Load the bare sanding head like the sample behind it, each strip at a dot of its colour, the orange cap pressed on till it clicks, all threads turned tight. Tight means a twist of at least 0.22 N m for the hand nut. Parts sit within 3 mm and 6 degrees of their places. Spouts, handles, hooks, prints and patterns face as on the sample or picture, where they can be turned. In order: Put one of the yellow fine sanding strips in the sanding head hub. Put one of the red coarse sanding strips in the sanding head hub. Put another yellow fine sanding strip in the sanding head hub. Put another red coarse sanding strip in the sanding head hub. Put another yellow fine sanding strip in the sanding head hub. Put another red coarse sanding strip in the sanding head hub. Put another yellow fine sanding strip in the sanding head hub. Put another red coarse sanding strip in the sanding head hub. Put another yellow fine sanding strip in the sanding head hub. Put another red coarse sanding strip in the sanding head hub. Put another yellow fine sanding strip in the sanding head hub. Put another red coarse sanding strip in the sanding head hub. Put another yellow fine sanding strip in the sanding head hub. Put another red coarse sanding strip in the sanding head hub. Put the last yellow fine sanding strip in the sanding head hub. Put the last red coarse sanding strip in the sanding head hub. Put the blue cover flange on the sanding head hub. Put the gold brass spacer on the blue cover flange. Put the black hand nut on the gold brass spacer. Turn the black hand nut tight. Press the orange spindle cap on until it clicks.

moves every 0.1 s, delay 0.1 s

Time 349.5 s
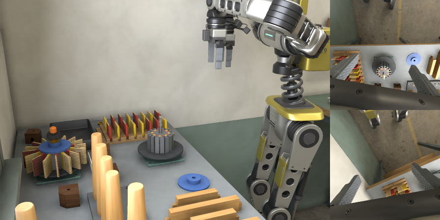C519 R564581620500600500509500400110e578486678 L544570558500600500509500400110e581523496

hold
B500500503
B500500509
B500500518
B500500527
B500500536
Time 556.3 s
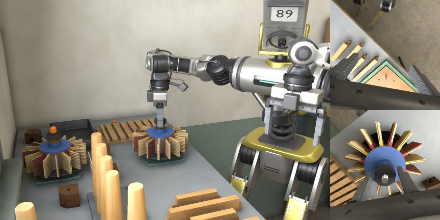C519 R496621544500600500512500401052e490577615 L580595452500600500579500439110e650552437

R500500500500471499500
R500500500500490500500
hold
R500500500500500500500
hold
R500500500500500500460
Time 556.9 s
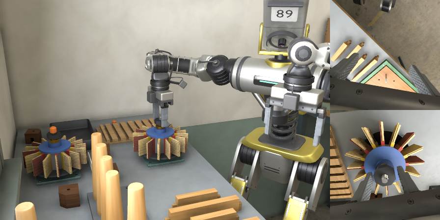C519 R496621544500600500547500412052e490578615 L580595452500600500579500439110e650552437

R500500500500500500460
R500500500500500500460
R500500500500500500490
R500500500500504500490
R500500500500522500490
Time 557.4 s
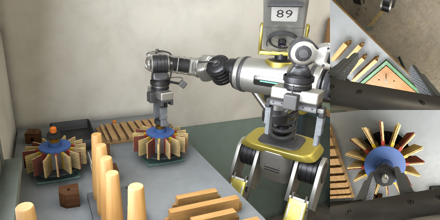C519 R496621544500600500547500412040e490578615 L580595452500600500579500439110e650552437

R500500500500541500500
R500500500500550500500
R500500500500551500500
R500500500500551500500
R500500500500552500500
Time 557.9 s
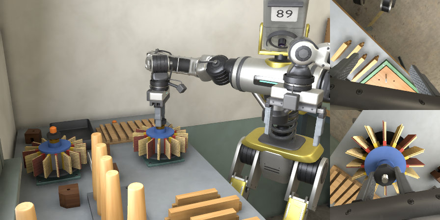C519 R496621544500600500468500405040e490578615 L580595452500600500579500439110e650552437

R500500499500552500500
R500500499500551500500
R500500499500551500500
R500500499500552500500
R500500499500552500500
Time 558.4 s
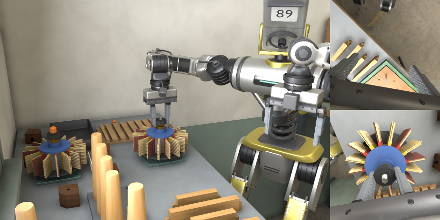C519 R496621544500600500404500474040e490577616 L580595452500600500579500439110e650552437

R499500499500551500500
R499500499500551500500
R499500499500551500500
R499500499501551500500
R499500499501552500500
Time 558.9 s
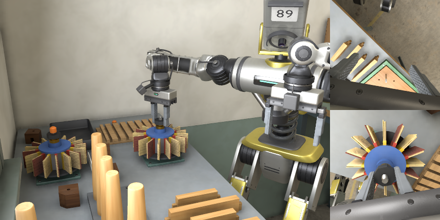C519 R496621544500600499424500565040e491577616 L580595452500600500579500439110e650552437

R499500499500552500500
R499500499500551500500
R499500500501551500500
R499500500501552500500
R498500500501552500500
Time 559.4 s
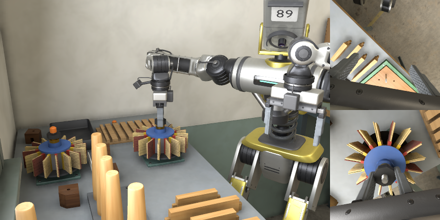C519 R496621544500600499512501599040e491577616 L580595452500600500579500439110e650552437

R499500500501551500500
R499500500501551500500
R499500500500548500500
R499500500500530500500
hold
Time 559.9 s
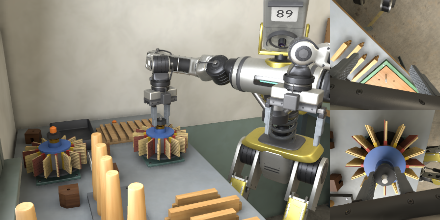C519 R496621544500600500586501551040e490577615 L580595452500600500579500439110e650552437

R499500500500502500500
hold
hold
R499500500500499500512
hold
